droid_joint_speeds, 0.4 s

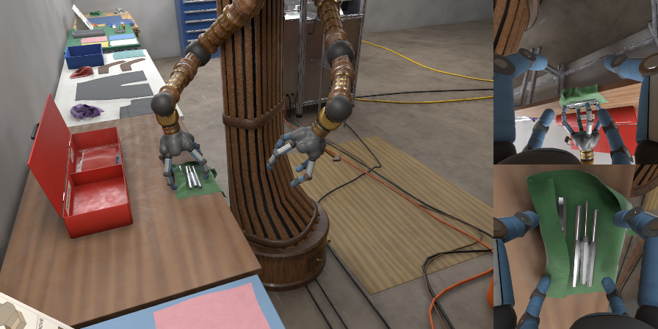R joints 10 -53 66 110 56 -88 -70, -116 -581 878, 12 11 -99, 99 -1 12, 148, tips 0 -83 179, 84 0 179, 0 84 179, -82 1 179. L joints -50 47 -39 46 63 -87 -138, 241 -474 932, -56 -12 -82, 71 -57 -40, 119, tips 0 70 179, 70 0 179, 0 -69 179, -69 0 179. Torso joints 531. Base. Camera 654 -1505 1599, -42 75 -51, 88 47 -3

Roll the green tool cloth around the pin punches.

[-0.04, -0.01, 0.03, -0.04, 0.02, 0.00, -0.05, 0.23, 0.000, 0.000, 0.000, 0.000, 0.000, 0.000, 0.000, 0.000, 0.000, -0.007, -0.002, -0.001, 0.00, 0.00, 0.00, 0.00, 0.00, 0.00, 0.00, 0.39, 0.000, 0.000, 0.000, 0.000, 0.000, 0.000, 0.000, 0.000, 0.000, 0.000, 0.000, 0.000, 0.000, 0.000, 0.000, 0.000]
